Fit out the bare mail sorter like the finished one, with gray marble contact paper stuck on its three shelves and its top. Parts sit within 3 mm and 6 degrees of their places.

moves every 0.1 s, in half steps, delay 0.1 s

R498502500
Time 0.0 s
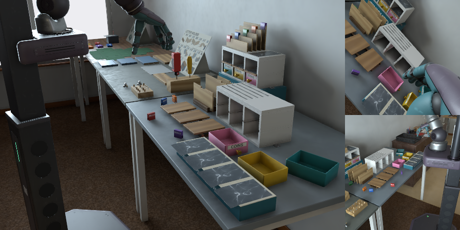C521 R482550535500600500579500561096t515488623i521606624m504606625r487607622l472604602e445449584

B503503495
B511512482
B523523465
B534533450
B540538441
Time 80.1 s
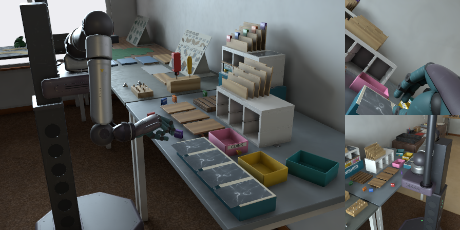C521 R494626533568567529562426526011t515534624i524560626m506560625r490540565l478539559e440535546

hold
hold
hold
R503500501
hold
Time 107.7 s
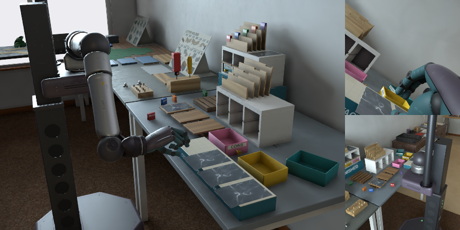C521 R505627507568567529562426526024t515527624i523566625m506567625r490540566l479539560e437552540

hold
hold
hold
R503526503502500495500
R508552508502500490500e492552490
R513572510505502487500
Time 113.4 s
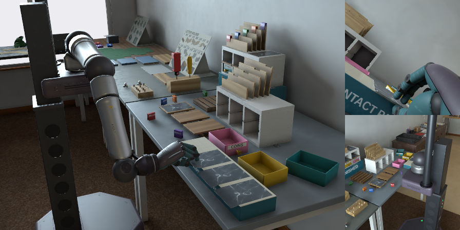C521 R514640512576557531553418522007t515535624i523557626m506557626r490540566l479539560e438570540

Rt500504500i500494500m500494500
Rt500504500
R500498500t500504500
R505486502499500507500t500504499i499498499m500498499r500500499l500500499
R513470505495498513500t501508497i499496498m499496497r500500497l501500498
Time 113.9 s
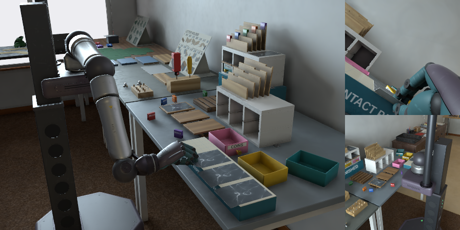C521 R514640512576557531553418522000t515538625i524552626m506552626r490540566l479539560e438570540

R525450509494498516500t501508497l501500497
R534438514493500514500t500510496i499494498m499495497r500500497
R539428516494500511500t500509497m500495498r500500497l501500497
R540424518496500510500r500500497e520402522
R540422518497500508500r500500497l501500497e517408525
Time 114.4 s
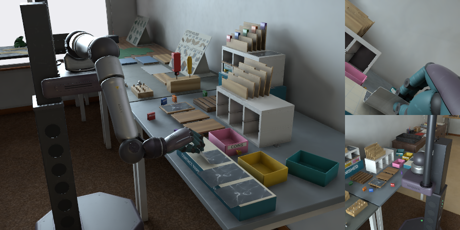C521 R520629514570566529561425526000t516539624i524551626m506551625r490540562l479539556e443556543

R543422519497500508500e515414526
R541418520495500509500r500500497l500500498
R538416519495500513500
R527412523491500521500
R517416532490500528500r500501498l500501499
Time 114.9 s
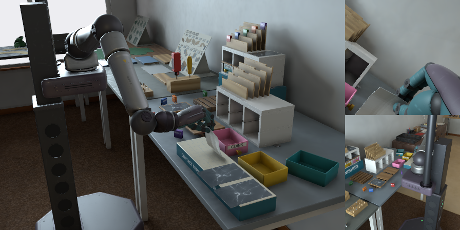C521 R529612518564572527566430528000t515539624i524550626m506551625r491540558l479539553e447538548

R508434566491500525500
R502462599493500520500
R498484624495500513500r499501499l500501499e500402574
R495494634496500510500e495412571
R494498637498500510500e492420570
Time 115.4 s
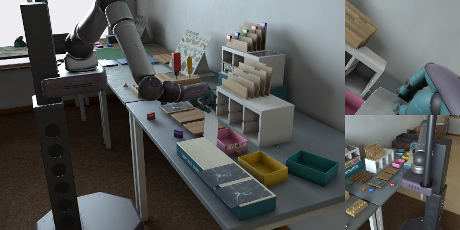C521 R530602535552582522576443531000t515539624i524550626m506551625r490541557l479540552e450517562

R495498639498500510500r500502499l500501499e494428570
R495500639498498510500
R494500637498498510500
R494502637498500510500
R494502637497500508500
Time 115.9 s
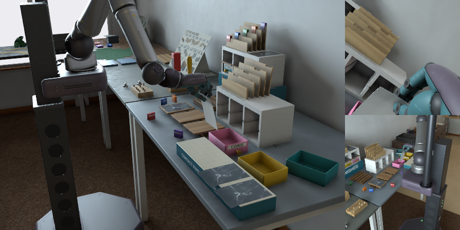C521 R529602563547586520580449532000t515539624i524550626m506551625r490543556l478541551e449503576

R491504636497500508500
R491504636497500508500
R491506636497500508500
R491506636497500508500
R491508636497500508500
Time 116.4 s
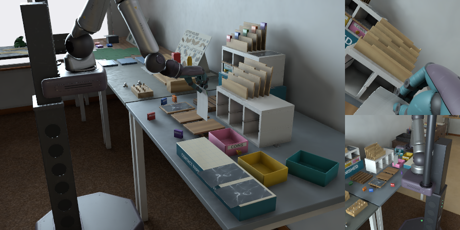C521 R528602592542589518583455533000t515539624i524550626m506551625r490543556l478541551e449494589

R491508636497500508500
R491510636497500508500
R491512636497500508500
R492516633495500509500
R492520627495500509500
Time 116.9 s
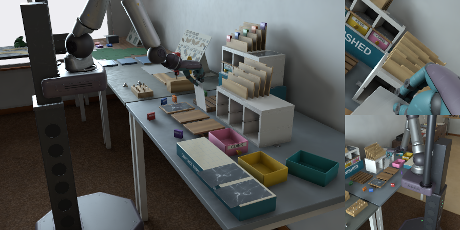C521 R526604620536592516585461534000t515539624i524550626m506551625r490543556l478541551e449490602

R492524607497500508500
R493526583496500506500
R496520547
R497512523
hold
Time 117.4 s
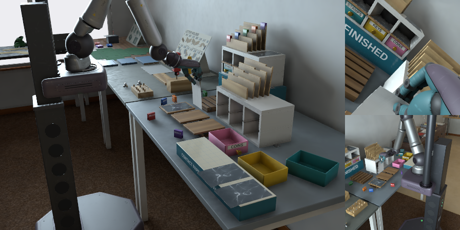C521 R525609639532594513587466535000t515539624i524550626m506551625r490543556l478541551e453490614

R498502501
hold
hold
hold
hold
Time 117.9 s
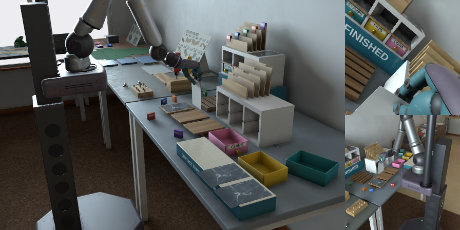C521 R525609639532594513587466535000t515539624i524550626m506551625r490543556l478541551e453491615

hold
R497502499
hold
hold
R498522494499498503500
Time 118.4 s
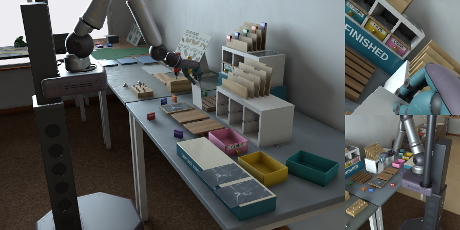C521 R525609639532594513587466535000t515539624i524550626m506551625r490543556l478541551e453491615

R494542492499496507500
R486560486496496512500
R476564484494496516500
R464566482491498519500
R460566482490500522500
